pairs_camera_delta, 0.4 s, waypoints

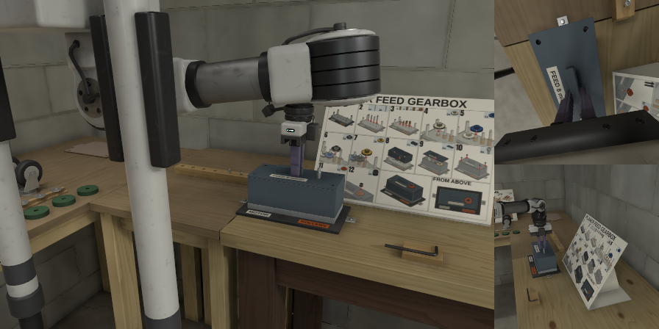R 119 11 904, 1 95 31, 42 -28 86, 14. Base. Camera 399, -1 -95 -31

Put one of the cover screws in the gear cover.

grip=+15 | base forward=+0 left=+0 turn_left=+0.0
